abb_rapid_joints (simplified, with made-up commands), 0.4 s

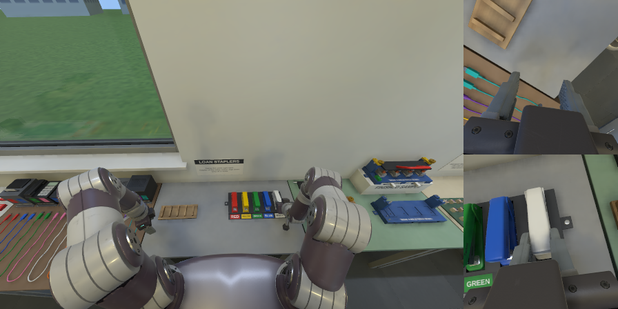R joints 23 37 64 82 -20 -44 -3, 455 -295 63, 66 -2 -75, -1 -100 2, 28. L joints 36 11 67 81 1 21 -101, 325 379 132, 1 0 -100, -90 -43 -1, 60. Torso joints 797. Base. Camera 24 -2 896, 71 -2 -70, -3 -100 0
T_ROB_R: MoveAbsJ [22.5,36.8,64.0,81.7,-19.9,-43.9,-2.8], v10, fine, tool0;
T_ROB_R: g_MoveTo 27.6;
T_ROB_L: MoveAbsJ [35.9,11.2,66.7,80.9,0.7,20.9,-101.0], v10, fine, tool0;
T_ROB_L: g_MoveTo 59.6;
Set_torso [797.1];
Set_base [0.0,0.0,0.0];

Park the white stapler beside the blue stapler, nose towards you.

T_ROB_R: MoveAbsJ [22.9,37.7,64.4,81.0,-20.0,-44.8,-3.1], v20, fine, tool0;
T_ROB_R: g_MoveTo 39.6;
Set_base [-0.2,0.0,0.0];
